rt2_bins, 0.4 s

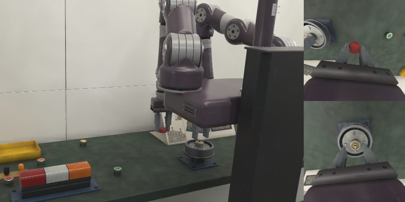R 333 -103 124, 0 0 -100, -7 100 0, 49. L 339 82 174, -1 0 -100, 19 98 0, 33. Base. Camera -812 741 638, 86 -45 -26, -45 -89 6

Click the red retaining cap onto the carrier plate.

0 131 73 140 128 128 128 121 129 67 127 128 128 128 194 128 128 128
